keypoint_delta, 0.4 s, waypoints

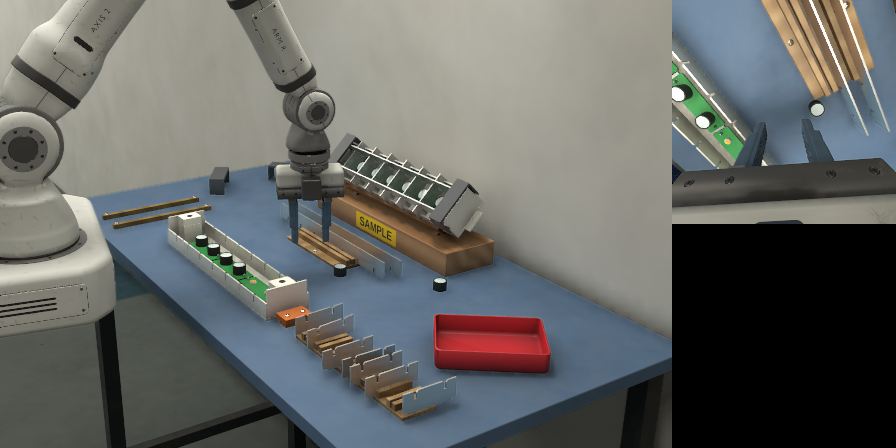R -43 592 1491, 0 100 1, 99 0 11, 41. Base. Camera 670, 0 36 93, 100 0 0

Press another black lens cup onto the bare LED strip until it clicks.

R551521506501500510502499489 B500500500
